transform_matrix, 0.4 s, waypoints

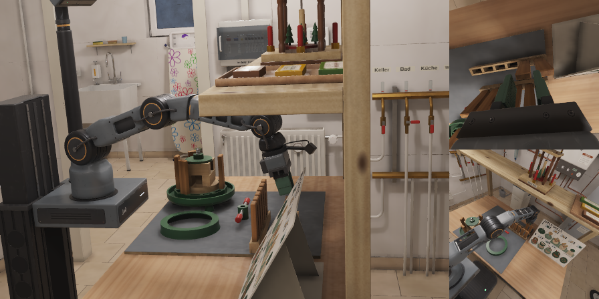R 714 -168 179, 25 0 -97, 0 -100 0, 34. Base. Camera 875 -1728 657, -20 95 -22, 98 19 -6
matrix: 0.967 0.001 0.254 0.714 0.001 -1.000 0.001 -0.168 0.254 -0.001 -0.967 0.179; gripper: 0.034
base: 0.000 0.000 0.000

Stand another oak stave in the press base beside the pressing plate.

matrix: 0.967 0.001 0.253 0.717 0.003 -1.000 -0.008 -0.165 0.253 0.008 -0.967 0.147
